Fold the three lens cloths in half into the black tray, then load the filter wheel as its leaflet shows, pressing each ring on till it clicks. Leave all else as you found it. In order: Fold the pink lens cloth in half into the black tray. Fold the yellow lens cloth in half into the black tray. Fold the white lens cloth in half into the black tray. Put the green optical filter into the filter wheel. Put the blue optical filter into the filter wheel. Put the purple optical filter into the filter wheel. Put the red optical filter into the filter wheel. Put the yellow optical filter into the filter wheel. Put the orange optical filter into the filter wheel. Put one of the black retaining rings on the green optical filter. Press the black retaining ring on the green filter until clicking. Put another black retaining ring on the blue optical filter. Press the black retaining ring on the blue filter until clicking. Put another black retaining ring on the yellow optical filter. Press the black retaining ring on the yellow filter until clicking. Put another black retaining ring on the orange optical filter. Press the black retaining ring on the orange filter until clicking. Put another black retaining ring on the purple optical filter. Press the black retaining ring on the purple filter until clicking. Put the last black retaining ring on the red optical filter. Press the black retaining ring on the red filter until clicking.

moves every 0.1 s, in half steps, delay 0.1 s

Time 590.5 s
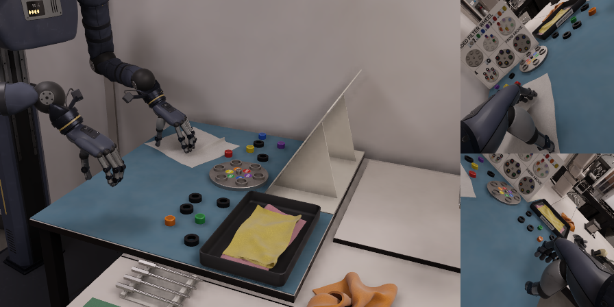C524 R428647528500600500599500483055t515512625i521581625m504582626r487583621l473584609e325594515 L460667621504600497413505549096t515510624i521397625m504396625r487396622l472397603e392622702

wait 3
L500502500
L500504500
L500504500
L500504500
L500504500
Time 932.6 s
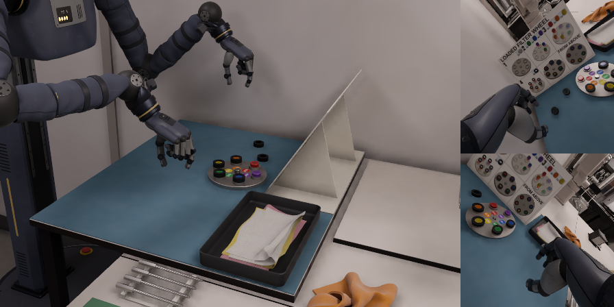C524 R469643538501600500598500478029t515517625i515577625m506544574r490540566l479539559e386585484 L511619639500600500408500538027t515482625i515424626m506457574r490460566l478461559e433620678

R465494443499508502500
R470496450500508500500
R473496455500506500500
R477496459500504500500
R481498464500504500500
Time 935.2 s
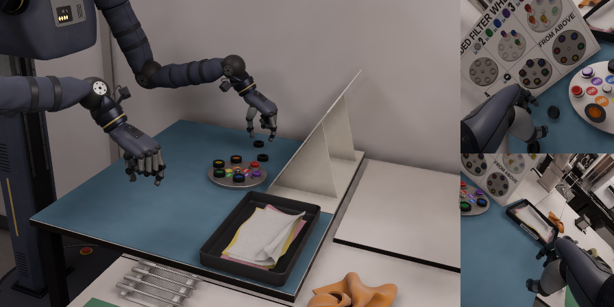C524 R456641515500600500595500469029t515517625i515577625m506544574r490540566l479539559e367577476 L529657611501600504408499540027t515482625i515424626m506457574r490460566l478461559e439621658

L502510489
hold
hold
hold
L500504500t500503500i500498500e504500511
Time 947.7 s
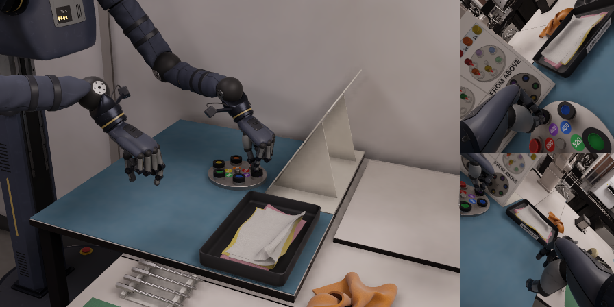C524 R455641515501600500595499469029t515517625i515577625m506544574r490540566l479539559e368576475 L523660572504600504424501565000t515462625i518451625m506456572r490459564l479460557e455613650

L500526503t501494499i499501500
L500530503t501493498i500503499
Li500502499
Lt502494499i500501500
Lt502493499i500502500
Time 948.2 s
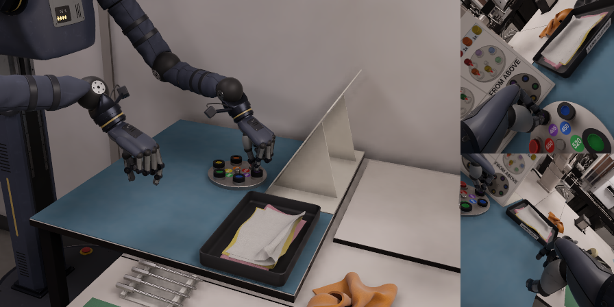C524 R455641515501600500595499469029t515517625i515577625m506544574r490540566l479539559e368576475 L523660572504600504424501565000t513462625i517451625m506456572r490459564l479461558e455612650

hold
Lt502489497i501507498
Lt503485495i502511496m500500497r500500497l500500498
Li502511496r500500498l501500498
L502522504t503491497i501505498m500500498
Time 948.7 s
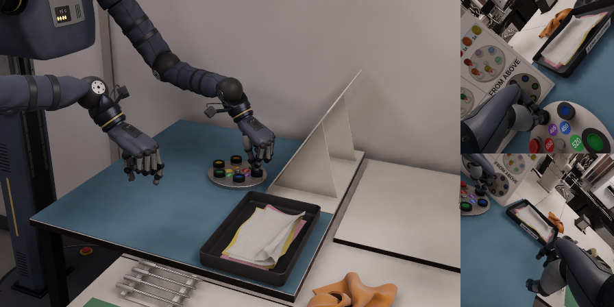C524 R455641515501600500595499469029t515517625i515577625m506544574r490540566l479539559e368576475 L523660572504600504424500565000t513461625i517451625m506456570r490459562l479460557e455612650

L502508504t502506499i499489501m500500502r500500502l500500501
L502500504t501521500i498476502m500500505l500500503
L500494503t501523500i498474501r500500502
L499494502t500518500i498474499r500500502
Lt500507499i499488498l500500501
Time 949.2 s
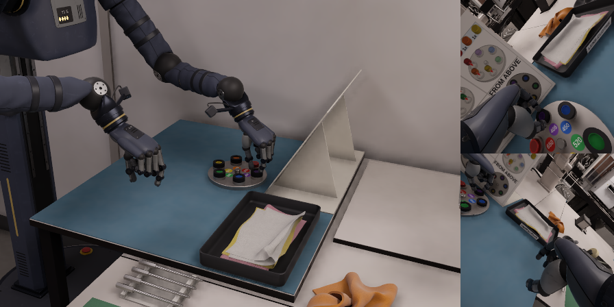C524 R456641515500600500595500469029t515517625i515577625m506544574r490540566l479539559e368576475 L523660573503600504424500565023t514480625i515428626m506456574r490459564l479461559e455613650

Li500497499
Lt501499500i500502500
hold
Lr500501501
hold
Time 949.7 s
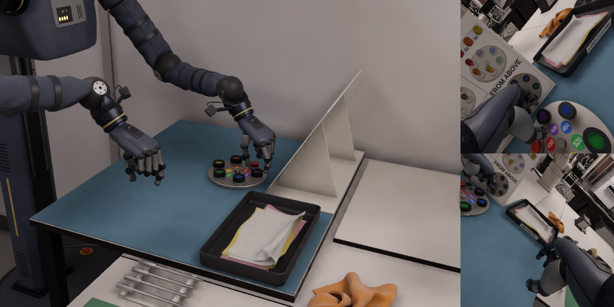C524 R456641515500600500595500469029t515517625i515577625m506544574r490540566l479539559e368576475 L523660573503600504424500565029t515483624i515423625m506456574r490459565l479461559e455613650

hold
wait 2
L500504500
L500508500
L499512502
L499518502
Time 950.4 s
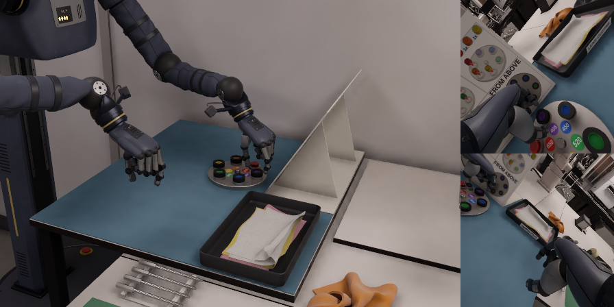C524 R456641515500600500595500469029t515517625i515577625m506544574r490540566l479539559e368576475 L523661572504600504424500565028t515483624i515423625m506456574r490460566l479461559e454613650

L500518500
L500514500
L500506500
hold
hold
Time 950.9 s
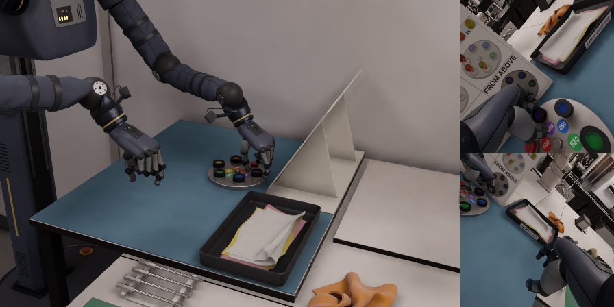C524 R456641515500600500595500469029t515517625i515577625m506544574r490540566l479539559e368576475 L523664573504600504424500565028t515483624i515423625m506456574r490460566l479461559e454613650

L500500500t500495500i500504500
hold
Li500504500
Lt500496500i500504500
Lt500496500
Lt500496500i500503500
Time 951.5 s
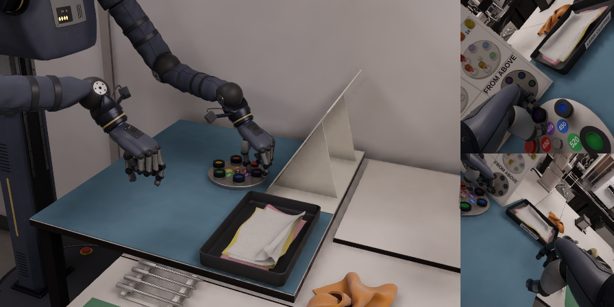C524 R456641515500600500595500469029t515517625i515577625m506544574r490540566l479539559e368576475 L523664573504600504424500565020t515477624i515428625m506456574r490460566l479461559e454613650

Lt500496500i500504500
Lt500501500
Lt500497499i500502500
Lt500493498i501505499m500500497r500500497l500500498
hold
Lt500493499i500506499m500500497r500500497l501500497
Lm500500497r500500497
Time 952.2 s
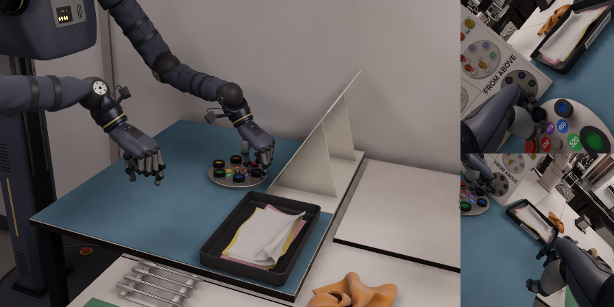C524 R456641515500600500595500469029t515517625i515577625m506544574r490540566l479539559e368576475 L523664573504600504424500565016t515474624i515430625m506456571r490460563l479461557e454613650

Lm500500497r500500497l501499498
Li501506499m500500497r500500497l500500498
Lm500500497l500500498
Lm500500497r500499498l500500498
Ll500499498
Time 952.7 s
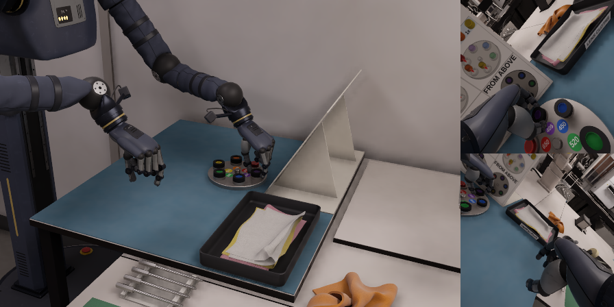C524 R456641515500600500595500469029t515517625i515577625m506544574r490540566l479539559e368576475 L523664573504600504424500565016t515474624i515430625m506456566r490460559l479460553e454613650

hold
Lm500499499r499499499l500499499
hold
hold
L500498500r500499499
hold
L500496500
L500494500
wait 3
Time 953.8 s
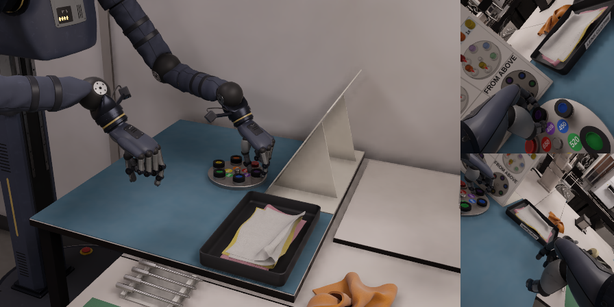C524 R456641515500600500595500469029t515517625i515577625m506544574r490540566l479539559e368576475 L523664573503600504424500565017t515474624i515430625m506455565r490458557l478459552e454613650

hold
hold
L500500500
hold
L499498502
hold
L500500500
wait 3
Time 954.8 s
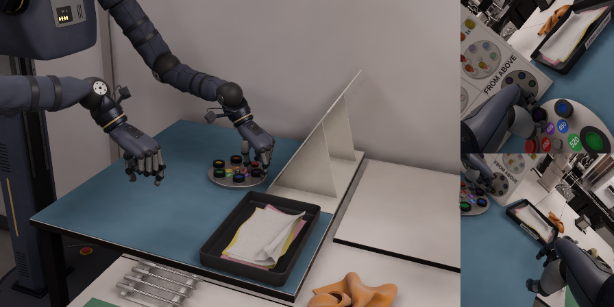C524 R456641515500600500595500469029t515517625i515577625m506544574r490540566l479539559e368576475 L523664573504600504424500565018t515476625i515429625m506455565r490458557l478459552e454613650

Lt500495499i500504499
Lt500499500i500501500
Lt500501500i500499500
Lt500502500i500498500
Lt500503500i500497500
Lt500505500i500495500
Lt500508500i500494500m500501505r500500502l500500503
Lm500501507r500503504
Lm500501507r500502506l500501503
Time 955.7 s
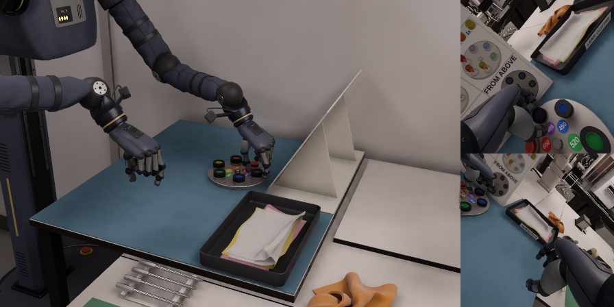C524 R456641515500600500595500469029t515517625i515577625m506544574r490540566l479539559e368576475 L523664573504600504424500565029t515483625i515423625m506456569r490459560l478459554e454613650

Lm500500505
Lr500499503l501502503
Lr500500502
Lr500500502l501501503
hold
L500496500
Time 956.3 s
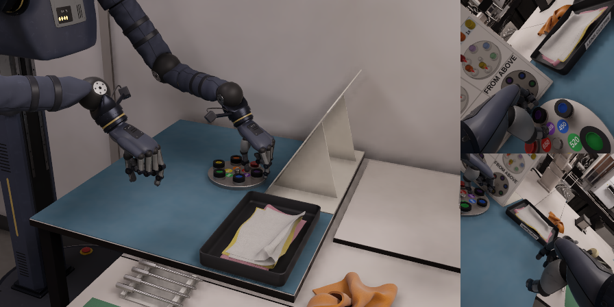C524 R456641515500600500595500469029t515517625i515577625m506544574r490540566l479539559e368576475 L523664573504600504424500565030t515485625i515422625m506456574r490460566l479461559e454613650

L500486500
L502472501
L500462506500498500500
L499460510500496500500
L497470516500496500500
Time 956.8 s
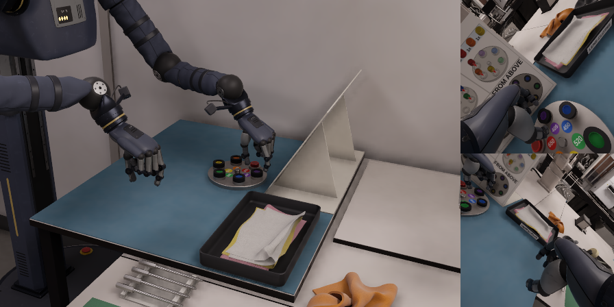C524 R456641515500600500595500469029t515517625i515577625m506544574r490540566l479539559e368576475 L523656574504600504423500564030t515485625i515422625m506456574r490460566l479461559e455613651

L497482519500496500500
L499492513
L500496506
hold
L500500500
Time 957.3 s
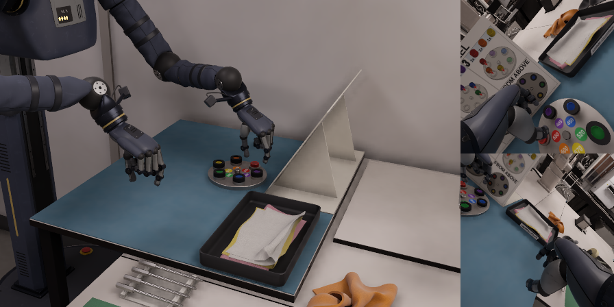C524 R456641515500600500595500469029t515517625i515577625m506544574r490540566l479539559e368576475 L522654576504600504422500562030t515485625i515422625m506456574r490460566l479461559e454613654

hold
L502498504499498502500
L505496512497498500500e492506501
L509496524497496500500e482512503
L512494537494494500500e475516504
L519494554494492500500e468520506
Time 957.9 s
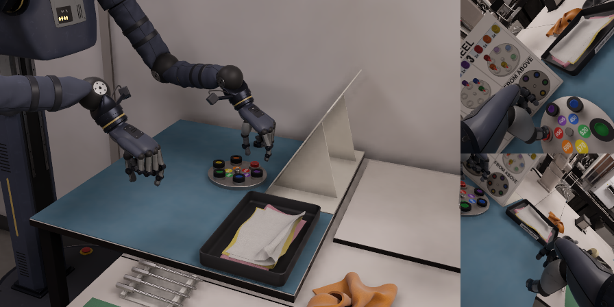C524 R456641515500600500595500469029t515517625i515577625m506544574r490540566l479539559e368576475 L525653582503600501420502559030t515485625i515422625m506456574r490460566l479461559e451615654

L520498574494490500500e459524507
L521504591497488500500e455524509
L518510609498484499500e451524510
L514514621501482498500e450522512
L507518626504482501500e451520510
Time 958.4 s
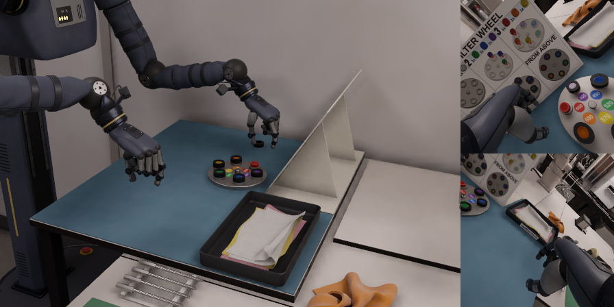C524 R456641515500600500595500469029t515517625i515577625m506544574r490540566l479539559e368576475 L529654606503600499413503549030t515485625i515422625m506456574r490460566l479461559e439621657

L499520622507484501500e455516509
L493522611507486501500e460514510
L490518593506488500500e466510508
L490512566504492501500e478506504
L494506534504496501500
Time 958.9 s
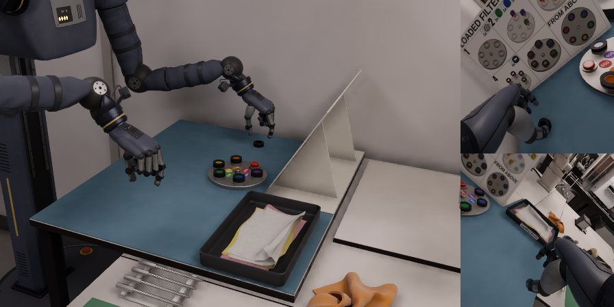C524 R456641515500600500595500469029t515517625i515577625m506544574r490540566l479539559e368576475 L528659633502600504408501539030t515485625i515422625m506456574r490460566l479461559e429625659

L498504511
hold
hold
hold
L500504500
L500510500e499500513
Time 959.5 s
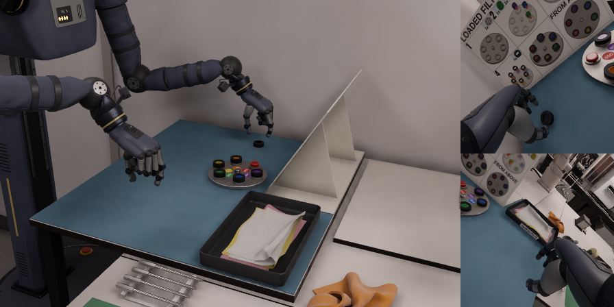C524 R456641515500600500595500469029t515517625i515577625m506544574r490540566l479539559e368576475 L528660635502600505408500538030t515485625i515422625m506456574r490460566l479461559e429625660

L500520500e500498521
L500526500e500498521
L500528500e498498517
L500526503e498498517
L500520500e501498517
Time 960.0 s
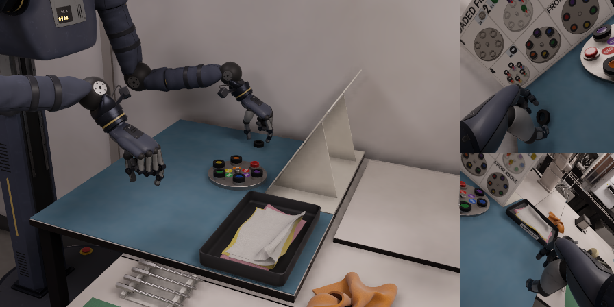C524 R456641515500600500595500469029t515517625i515577625m506544574r490540566l479539559e368576475 L528666635502600505408500538030t515485625i515422625m506456574r490460566l479461559e429624665

L500514500e501498517
L500506500e501498511
hold
hold
hold
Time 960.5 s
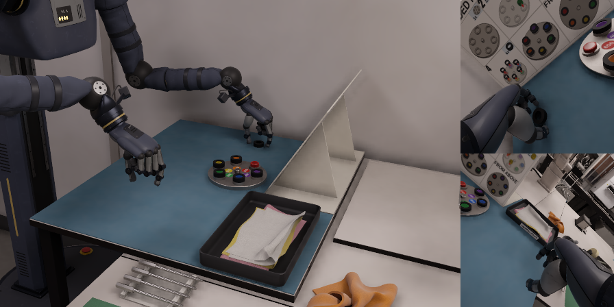C524 R456641515500600500595500469029t515517625i515577625m506544574r490540566l479539559e368576475 L528668635502600505408500538030t515485625i515422625m506456574r490460566l479461559e429624667

Lt500494500i500505500
hold
Li500505500
Lt500495500i500505500
Lt500495500i500505500
Lt500495500i500505500
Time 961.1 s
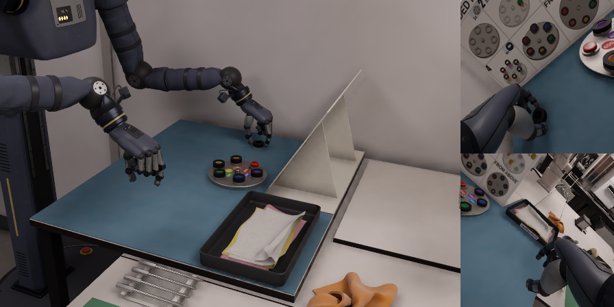C524 R456641515500600500595500469029t515517625i515577625m506544574r490540566l479539559e368576475 L528668635502600505408500538018t515476625i515430626m506456574r490460566l479461559e429624667

Lt500495500i500505500
Lt500496499i500504499
Lt500492498i501508498m500500498r500499498l500499498
Lt500490497i501510497m500500497r500500497
Lm500500497r500500497l501500497
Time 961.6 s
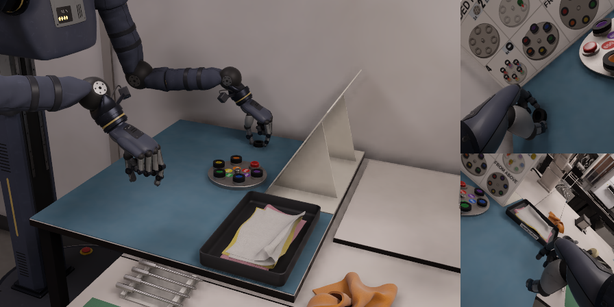C524 R456641515500600500595500469029t515517625i515577625m506544574r490540566l479539559e368576475 L528668635502600505408500538016t515475624i515432625m507456572r490459564l479460558e429624667

Lt500489498i501511498m500500497r500500497l501500498
Lt500492499i501507499m500500497r500500497l501500498
Lt500495499i500505499m500500497r500500497l500500498
Li501505499m500500497r500499498l500499498
hold
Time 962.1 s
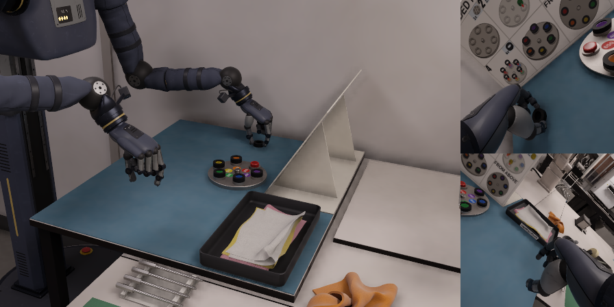C524 R456641515500600500595500469029t515517625i515577625m506544574r490540566l479539559e368576475 L528668635502600505408500538016t515475625i515432625m507456567r490460560l479460554e429624667

Lm499500500l500499500
hold
hold
hold
L500492500
L500482500
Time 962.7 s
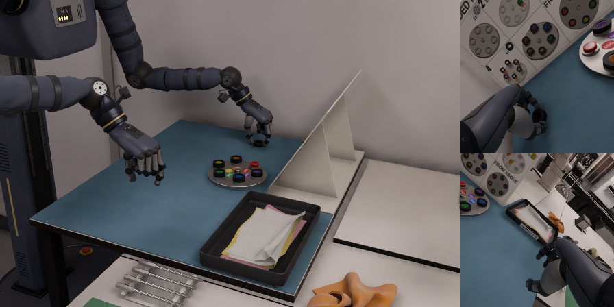C524 R456641515500600500595500469029t515517625i515577625m506544574r490540566l479539559e368576475 L528667635502600505408500538016t515475624i515431626m506456567r490459560l479459554e429624667

L500476500
L500474497
L498472493500502500500
L499470486500508500500
L497470476500514500500
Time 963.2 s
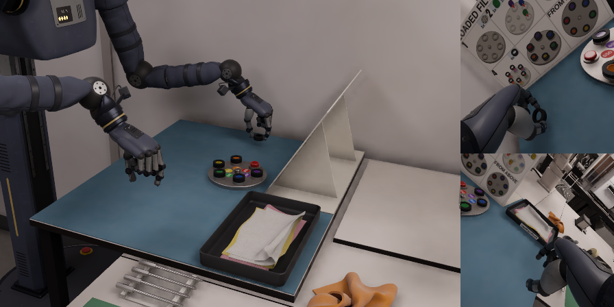C524 R456641515500600500595500469029t515517625i515577625m506544574r490540566l479539559e368576475 L527661633502600505409500541016t515475624i515431626m506456567r490459560l479459554e431623667

L496470462500518500500
L494478449500522500500
L493484441500526500500
L490492435499528502500
L490496433499528502500
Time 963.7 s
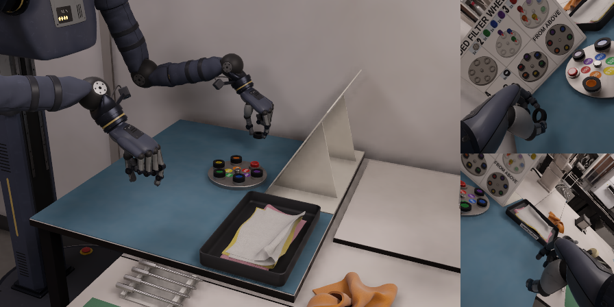C524 R456641515500600500595500469029t515517625i515577625m506544574r490540566l479539559e368576475 L526655620503600505419500559016t515475624i515431626m506456567r490459560l479459554e435622666

L490500430500526500500
L491500428498526499500t501495499i500505499m501500501
L491500431498526499500
L491498434500526500500
L492498440499524502500e532486494
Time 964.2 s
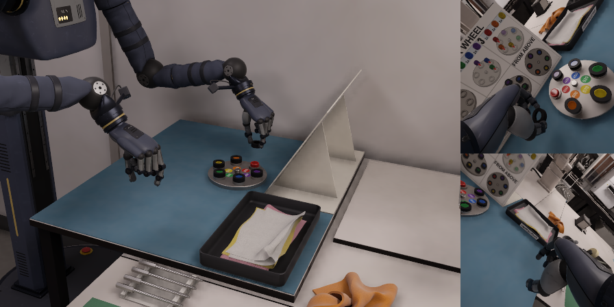C524 R456641515500600500595500469029t515517625i515577625m506544574r490540566l479539559e368576475 L523655599504600504438500578016t516475624i515431625m507456568r490459560l479459554e441620660

L494500447499520502500e530486497
L494504458500512500500t501494499i501506499
L496506462500506500500i501505499
L495510469t500495499
L497512476498502499500i500505499e507498495
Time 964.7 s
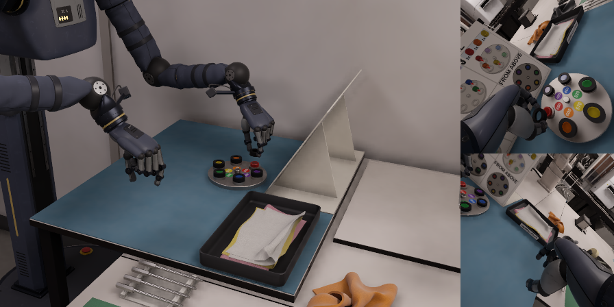C524 R456641515500600500595500469029t515517625i515577625m506544574r490540566l479539559e368576475 L522656589504600503444499583016t516475624i515431626m507456568r490459560l479459554e446618656

L498516485e509496505
L499516492e508496507
Le505498504
hold
hold
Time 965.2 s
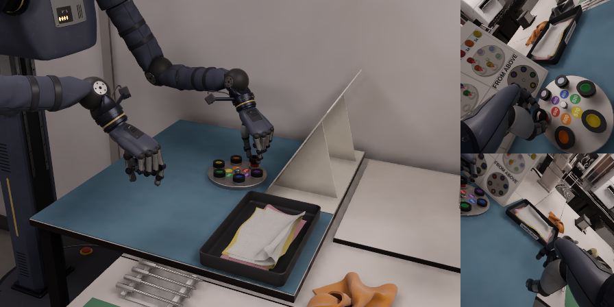C524 R456641515500600500595500469029t515517625i515577625m506544574r490540566l479539559e368576475 L522659587505600503445500583016t516475624i515431625m507456568r490459560l479459554e447618657

L500500500
hold
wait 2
L499502502
L499506502
L497510503
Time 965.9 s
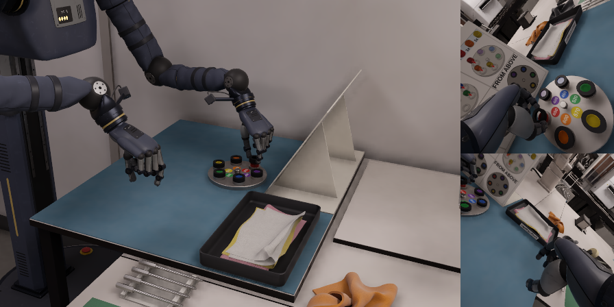C524 R456641515500600500595500469029t515517625i515577625m506544574r490540566l479539559e368576475 L522660587505600503445500583016t516475624i515431625m507456568r490459560l479459554e447618657

L499510502
L500508500
L500504500
L500504500
L500506500
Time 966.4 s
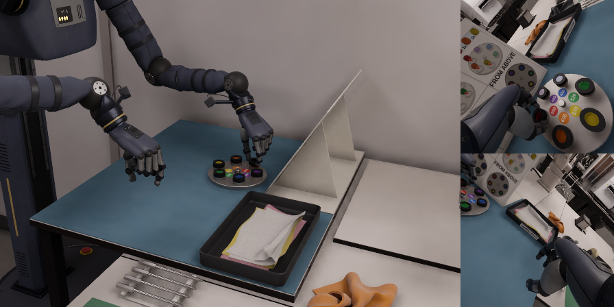C524 R456641515500600500595500469029t515517625i515577625m506544574r490540566l479539559e368576475 L522662587505600503445500583016t516475624i515431625m507456568r490459560l479459554e446618657

L500506500
L500504500
L499504502t499495499i501506499
hold
hold
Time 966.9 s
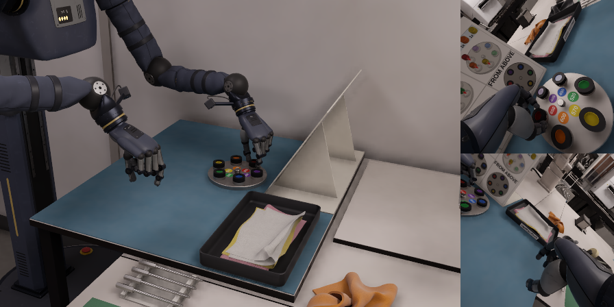C524 R456641515500600500595500469029t515517625i515577625m506544574r490540566l479539559e368576475 L521663587505600503445500583016t515475624i515431626m507456568r490459560l479459554e446618657

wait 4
L499502502
hold
hold
hold
Lt500498500i500503500
Lt500501500i500499500
Lt500502500i500498500
Lt500503500i500497500
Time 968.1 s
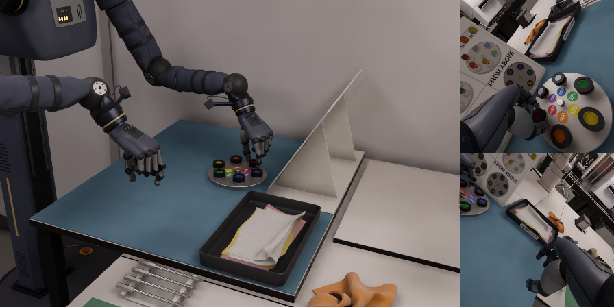C524 R456641515500600500595500469029t515517625i515577625m506544574r490540566l479539559e368576475 L521663588505600503445500583018t514476624i515429626m507456568r490459560l479459554e446618657

Lt500505500i500496500
Lt500505500i500496500m500500502r500500502l500500502
Lm500500504r500501504
Lm499500505r500501505l500500503
Lt501501500r500501503
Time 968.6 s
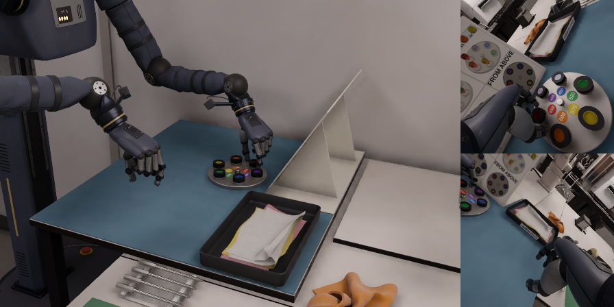C524 R456641515500600500595500469029t515517625i515577625m506544574r490540566l479539559e368576475 L521663588505600503445500583026t514481624i515425626m507456572r490460564l478459556e446618657

Lr500500502l500500502
Lm500500501
Ll500501501
L500498500
L500494500l501501501
L500488500
L502484501
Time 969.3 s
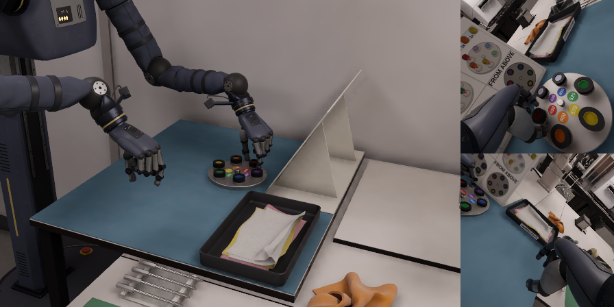C524 R456641515500600500595500469029t515517625i515577625m506544574r490540566l479539559e368576475 L521662588505600503445500583026t515481624i515424626m506456574r490460566l479461559e446618657

L502484501
L500488500
hold
L500498500
hold
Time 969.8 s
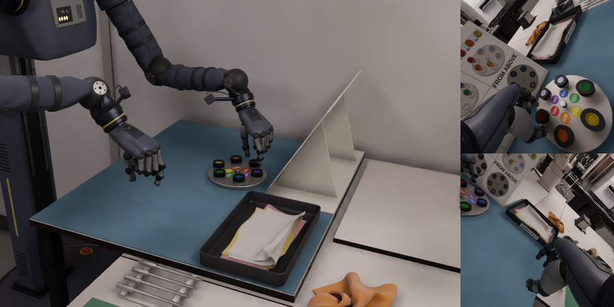C524 R456641515500600500595500469029t515517625i515577625m506544574r490540566l479539559e368576475 L521660588505600503445500583026t515481624i515424626m506456574r490460566l479461559e447618657

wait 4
L500498500
hold
hold
hold
L502500501t500495500i500507500
L504500501
L504500501t500495500i500507499
L502500501t500496500i500507499
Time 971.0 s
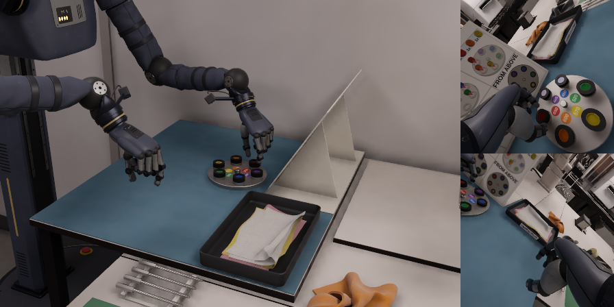C524 R456641515500600500595500469029t515517625i515577625m506544574r490540566l479539559e368576475 L522659588505600503445500583019t515477624i515430626m506456574r490460566l479461559e447617657

Lt500496500i500506500
Lt500496500
Lt499496500i500505500
Lt500496500i501506500
Lt500495500i501506500
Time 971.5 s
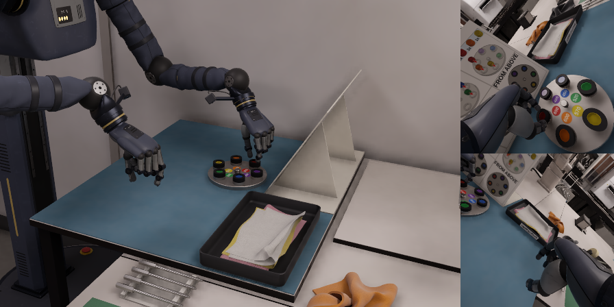C524 R456641515500600500595500469029t515517625i515577625m506544574r490540566l479539559e368576475 L522659588505600503445500583009t515472624i515438626m506456574r490460566l479461559e447617657

Lt500495500i500506500
Lt500495500i500506500
Lt500495500i501506500
Lt500495500i501505499
Lt500495500
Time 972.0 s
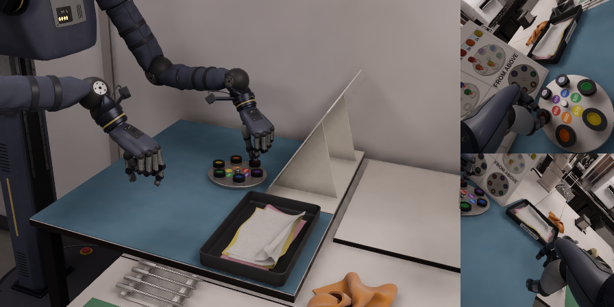C524 R456641515500600500595500469029t515517625i515577625m506544574r490540566l479539559e368576475 L522659588505600503445500583000t515464625i517447626m506456574r490460566l479461559e447617657

Lt500495500
L500504500t500495500
L500506500t500496498i500504499
L500508500t500495498i500506499m500500498r500500498l500500498
L500510500t500494498i501508498m500500497r500500497
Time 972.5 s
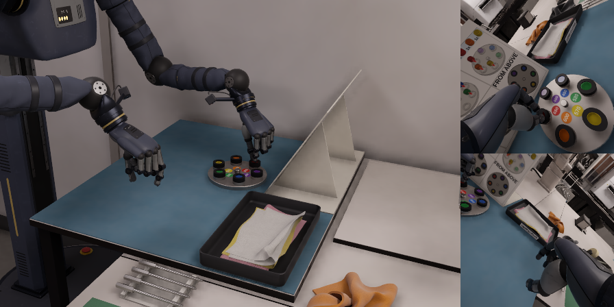C524 R456641515500600500595500469029t515517625i515577625m506544574r490540566l479539559e368576475 L522660588505600503445500583000t515460624i517448626m506456574r490460566l479461559e447617657

L500514500m500500497l500500498
L500516500t501489496i502510496m500500497r500500497l500500498
L500520500t502487496i502512496m500500497r500500497l500500498
L502522501m500500497r500500497l501499498
L500526503t502488496i502510496m500500497r500500497l501499498
